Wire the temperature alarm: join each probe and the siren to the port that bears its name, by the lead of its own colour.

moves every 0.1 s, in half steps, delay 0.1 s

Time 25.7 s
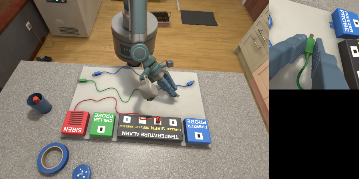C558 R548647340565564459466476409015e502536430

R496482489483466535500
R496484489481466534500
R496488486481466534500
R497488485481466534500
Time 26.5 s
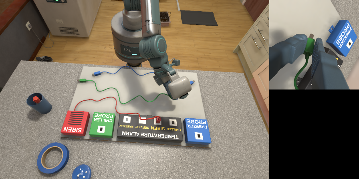C558 R547643333545583467530452418015e507535432

R496494479481466534500
R497492478481466534500
R497492475483466535500
R497494475483466535500
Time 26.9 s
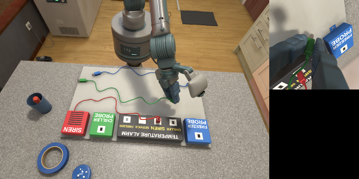C558 R546642328532588466561453436015e510536431

R496496476481468534500
R496496476481468534500
R495494473481466534500
R495494471483466535500
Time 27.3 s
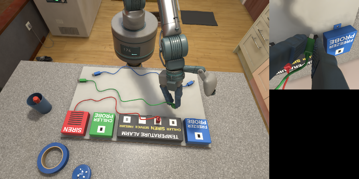C558 R546642323520590461582463456015e514538429

R495496471483466535500
R496496469482468532500
R497496472482470529500
R495496473485472526500
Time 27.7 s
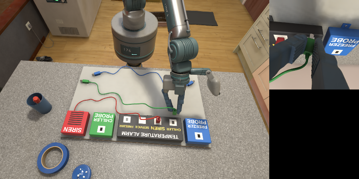C558 R545641315507588453598484485015e517540427

R495498471489480520500
R495500471493490512500
R496498482496496505500
R498496496
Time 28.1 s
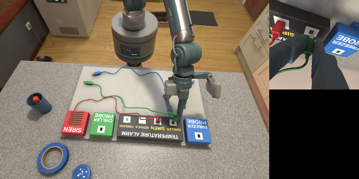C558 R544642310502585448600496498015e519543424

hold
R498498503500500500500
hold
R498504503500498500500
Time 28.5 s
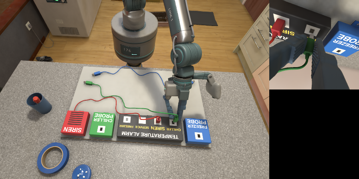C558 R544642309502585447600497499015e519544424

R498510503499496502500
R498516503
R499516502
R498516503
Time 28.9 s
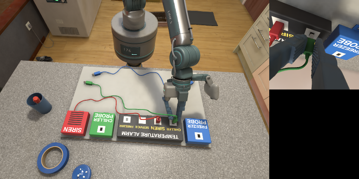C558 R544645309503585447600497500015e519544423

R498516503
R498518503
R499518502
R499524502
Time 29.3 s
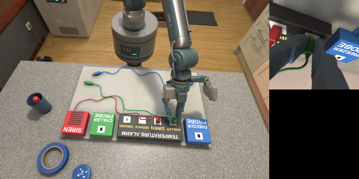C558 R544647309503584446600497500015e519545422

R499526502
R499526504
R498530503
R498528503
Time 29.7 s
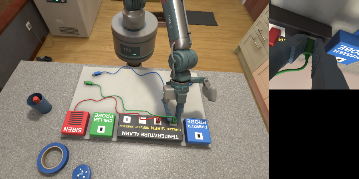C558 R544649309502584445600498500015e520546422

hold
hold
R499500502503500500512
hold
hold
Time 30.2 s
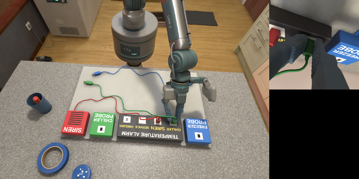C558 R544649309503584446600497500015e520546421

R498498506
R500496510
R502490517
R505480532
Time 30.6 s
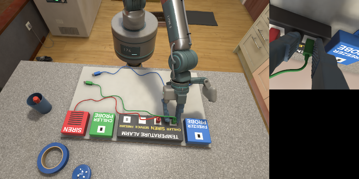C558 R544649309503584447600497500027e520546422

R505472542502498501500
R500472546507490511500
R492478542514482518500
R479486542519474528500
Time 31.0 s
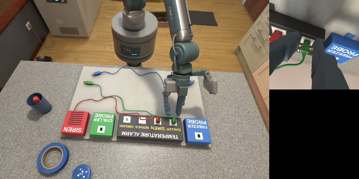C558 R545645315503585447600498502027e519541427

R466486547521468532500
R452488554524466534500
R442490561526466535500
R432492563526466535500
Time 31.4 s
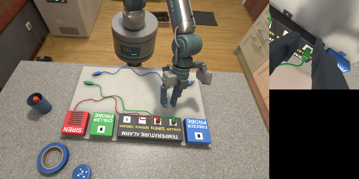C558 R539642326493591460595519526027e519538431

R424492567524466534500
R413494571524466534500
R406494574523466536500
R402496576524466537500
